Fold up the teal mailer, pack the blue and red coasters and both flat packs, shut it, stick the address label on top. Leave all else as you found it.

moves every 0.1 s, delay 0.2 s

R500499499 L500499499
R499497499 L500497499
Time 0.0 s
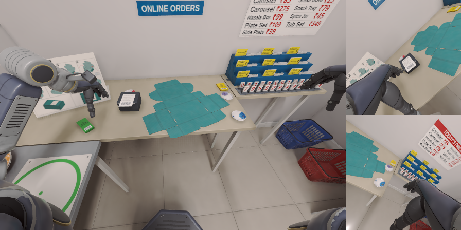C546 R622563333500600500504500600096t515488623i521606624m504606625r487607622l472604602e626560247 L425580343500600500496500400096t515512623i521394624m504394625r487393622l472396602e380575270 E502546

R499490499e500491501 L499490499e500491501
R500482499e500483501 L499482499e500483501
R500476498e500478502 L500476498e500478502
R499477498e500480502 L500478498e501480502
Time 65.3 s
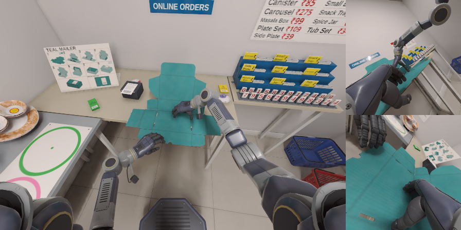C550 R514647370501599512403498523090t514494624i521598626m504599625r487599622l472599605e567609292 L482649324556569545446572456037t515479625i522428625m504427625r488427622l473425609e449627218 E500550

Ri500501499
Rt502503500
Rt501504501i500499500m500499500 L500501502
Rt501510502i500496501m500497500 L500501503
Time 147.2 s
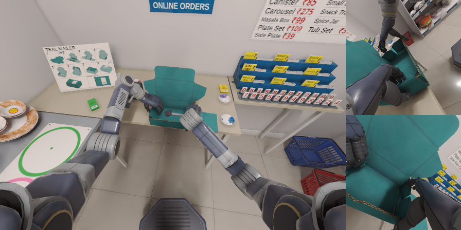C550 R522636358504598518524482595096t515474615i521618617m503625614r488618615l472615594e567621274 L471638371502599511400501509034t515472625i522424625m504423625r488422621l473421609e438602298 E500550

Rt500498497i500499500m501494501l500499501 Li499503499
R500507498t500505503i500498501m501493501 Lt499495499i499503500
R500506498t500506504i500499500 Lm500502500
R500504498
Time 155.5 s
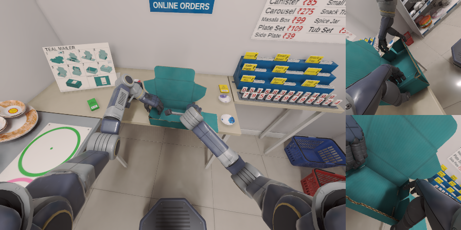C550 R522634358504598518524481595096t515486620i521598626m504620620r488601622l472600605e567620274 L471638371502599511400501509034t515472625i521423625m504424625r488422621l473421609e438602298 E500550

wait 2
Lt500497498
hold
Lm501501501
hold
R500505498 Lt501496500
Li500502500m500501500
hold
R500506497
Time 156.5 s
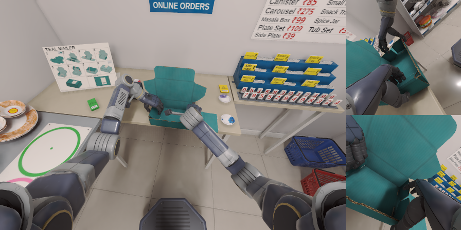C550 R522634358504598518524481595096t515486620i521598626m504619620r488601622l472600605e567620275 L471638371502599511400501509034t515473624i521423625m505424626r488422621l473421609e438602298 E500550

hold
Lm499501499
R500505497
hold
Li500501500
hold
hold
Lt500495499
hold
Lm501500500
hold
Lt500496500
Lm500501500
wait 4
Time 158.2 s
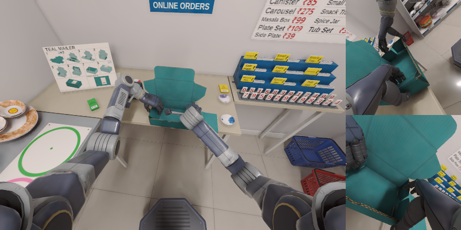C550 R522634358504598518524482595096t515486620i521598626m504619620r488601622l472600605e567620275 L471638371501599511400500509034t515472625i521423626m504423625r488422621l473421609e438602298 E500550

Lt500496499
hold
hold
hold
Lm499501500
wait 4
Li500502499
Lt500497499m501501500
hold
hold
hold
Li500501500
R500506498
R500505499
Li499501501
R501506499 Lt501496499
hold
R500506499
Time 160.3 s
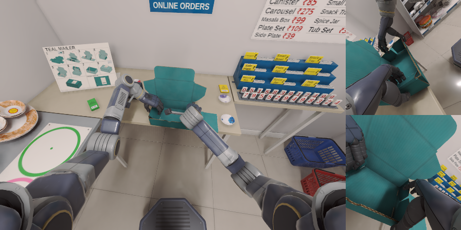C550 R522634358504598518524482595096t515486620i521598626m504618621r488601622l472600605e567620275 L471638371501599511400501509034t515473624i521424625m504424625r488422621l473421609e438602298 E500550

R500505499
Li501500500m499501500
R501506499
R501506499 Li501500499
R501505500 Lm500501500
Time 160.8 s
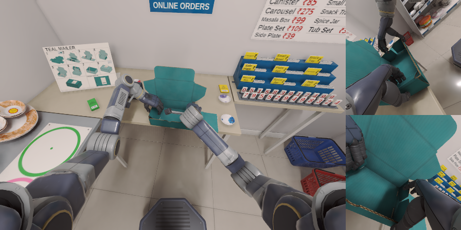C550 R522634359504598518524481595096t515486620i521598626m504616621r488601622l472600605e567620276 L471638371502599511400501509034t515473624i521423626m503424625r488422621l473421609e438602298 E500550

hold
Li500501500
hold
R501505500
hold
Li499501500m501501499
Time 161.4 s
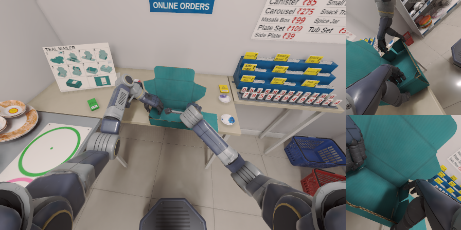C550 R522634359504598518524481595096t515485620i521598626m504615622r488601622l472600605e567620276 L471638371502599511400501509034t515472624i522423625m503424625r488422621l473421609e438602298 E500550

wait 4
Lt500496499m500500501
hold
hold
Lt500496500i500501501
hold
hold
Li501501500m499501500
hold
Lt500497499
Li500501499m500501499
hold
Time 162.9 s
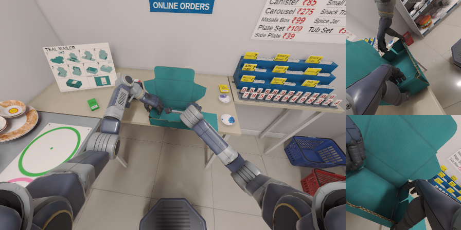C550 R522634360504598518524482595096t515485620i521598626m504614622r488601622l472600605e567619276 L471638371502599511400501509034t515472625i522424626m504424625r488422621l473421609e438602298 E500550

Li500500499m500500499
hold
R501506500
R501506501
R501507502 Lm501501500
R501507502 Lt500497499i499501500
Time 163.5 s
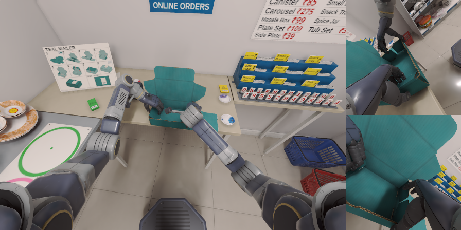C550 R522634360504598518524481595096t515485620i521598626m504614622r488601622l472600605e567619276 L471638371501599511400500509034t515472625i522423625m504423624r488422621l473421609e438602298 E500550

R501508502 Lm501501501
R501508503
R501508502
Lm500501500
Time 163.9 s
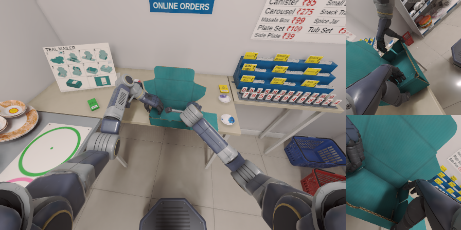C550 R522633361505598518524481595096t515485620i521598626m503612622r488601622l472600605e567619277 L471638371501599511400500509034t515472624i521423625m504423625r488422621l473421609e438602299 E500550

Li500502501m499501500
hold
hold
Li501501500
hold
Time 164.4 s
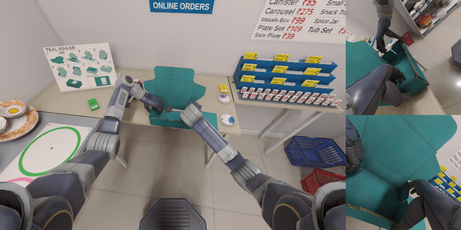C550 R522633362505598519524481595096t514485620i521598626m503611622r488601622l472600605e567619278 L471638371502599511400501509034t515472624i521423626m504424625r488422621l473421609e438602299 E500550

hold
hold
Li500501499m500500499
hold
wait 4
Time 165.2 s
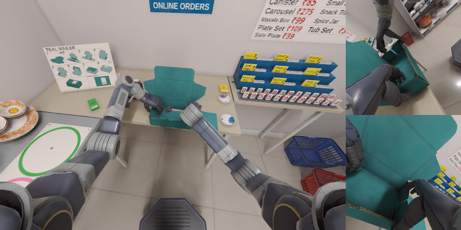C550 R522633362505598519524481595096t514485620i521598626m503611622r488601622l472600605e567619278 L471638371501599511400500509034t515472624i522423625m504423625r488422621l473421609e438602299 E500550

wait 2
Lt500498500
R500508500495501501500
R499508501495504501500
R497508501496507501500
R496508502496508502500 Li499501501m500500501
R497508502495507502500
R498508500
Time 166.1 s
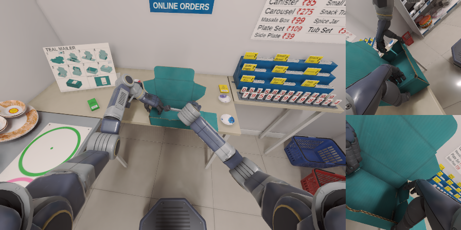C550 R521633362506598518530481594096t514485620i521598626m503612622r488601622l472600605e566618280 L471638371501599511400500509034t515473625i522423625m504423625r488422621l473421609e437602299 E500550

Li500501500
hold
Li500501499
hold
L500501500t500499500i500502500m500505500r500504500l499504500
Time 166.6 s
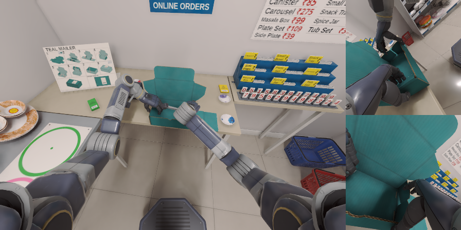C550 R521634363507598517536481592096t514485620i521598626m503613622r488601622l472600605e564617282 L471638371502599511400501509034t515473625i521423626m504423625r488422621l473421609e438602299 E500550

L498502500499498501500t501500500i501500500r500505500l499505500
L495504501498497502500t501488497i500506499m500503499r500506500l500505500
L493506501498496503500t502483495i500508499m501503499
L493506501498497503500t501491497i500504499m500501499
L496505502497500501500i500504500m500504499r500503500l500502500
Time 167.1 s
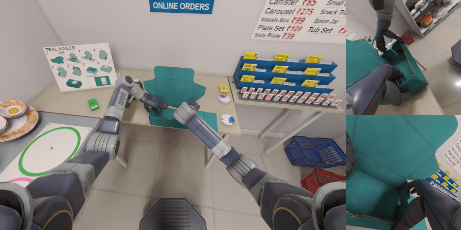C550 R521634363507598517536481592096t514485620i521598626m503613622r488601622l472600605e564617282 L470638372500600509400499507029t515470624i521425625m504426626r488427621l472426609e437602299 E500550

L499506502497502500500t500498500i500505500m500505499r500504499
L500506503497503499500t500497500i500505499
L500507503496504499500t500495499i499505499r500504499l500501500
L500507503496504499500t500492498i499506499m500503500r500502500l500502500
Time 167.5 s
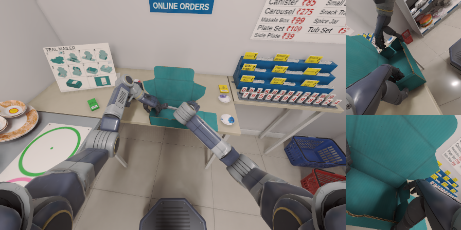C550 R520634363507598517536481592096t514485620i521598626m503613622r488601622l472600605e564617282 L468640372498600506400498506019t516462622i521429625m504428625r487428621l473428609e437600301 E500550

L500507503497503499500t501491497m500503500r500502500
L499506502t500490497i500507499m500504500
L499506501499500499500t500489496i500508498m500504499r500503500l500501500
L498505501500500498500t500488496i500508498m500505499l500501500
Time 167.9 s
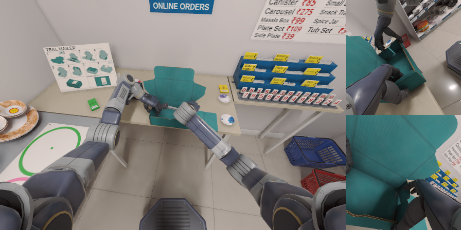C550 R521634363507598517536481592096t514485620i521598626m503613622r488601622l472600605e564617282 L468641373501600501401501512017t516462622i521431625m504430624r487430621l473430609e439594305 E500550

L498505501t500487496i500509498
L498505501499500499500t500487495r500504499l500501500
L498505501t500486495i499511498m500506499
L498505501500499499500
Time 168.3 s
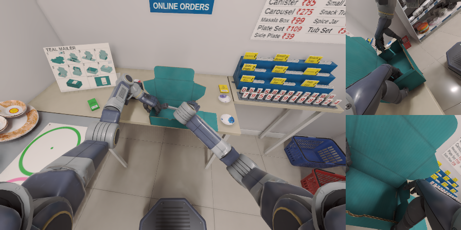C550 R521634363507598517536481592096t514485620i521598626m503613622r488601622l472600605e564617283 L468641373503600501401503513014t516460622i521431625m504431625r487431621l473431609e438593305 E500550

Lt500485494i499512497m500507498r501505499l500501500
Lt500484493i500513496m500508497l500502500
L499505501500500500500
L498504501500500499500t500483493i499514496r500505499
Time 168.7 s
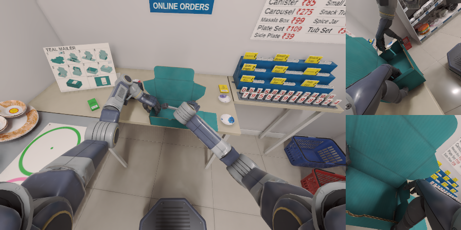C550 R521634363507598517536481592096t514485620i521598626m503613622r488601622l472600605e564617283 L468642373505600500401505512012t516459622i521432625m504431625r487431621l473431609e438593306 E500550

Lt500482492r500506499l500502500
Lt501481492i499515496m500508498
L498504501499499499500
Lt501480491i500516495m501509497r501507498
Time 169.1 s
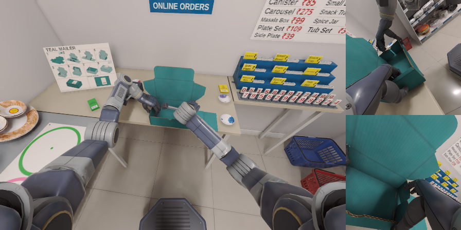C550 R521634363507598517536481592096t515485620i521598626m503613622r488601622l472600605e564617282 L467642373507600500401506513011t516458621i521432625m504432624r488432621l473433609e438592306 E500550

L499504501
hold
hold
L499506500
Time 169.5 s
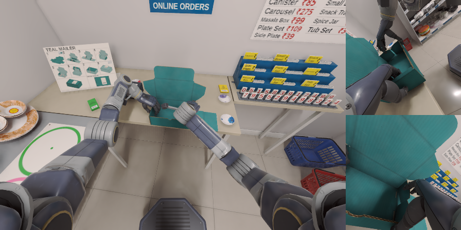C550 R521634363507598517536481592096t515485620i521598626m503613622r488601622l472600605e564617282 L467642373508600499401508513010t516457622i522433625m504432625r488432621l473433609e438591306 E500550

L500508499
L500510499t500481492l501502499
L500513499500500500500
L500515499
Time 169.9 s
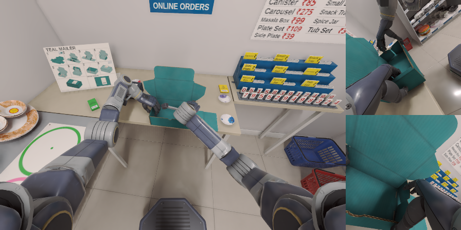C550 R521634363507598517536481592096t514485620i521598626m503613622r488601622l472600605e564617282 L468642373508600500401508513009t516457621i522434625m505433624r488433621l473433609e438592306 E500550

L500517499t503478488i499512496m500505498r500502500l499500500
L501519499
L502519498
L503517498
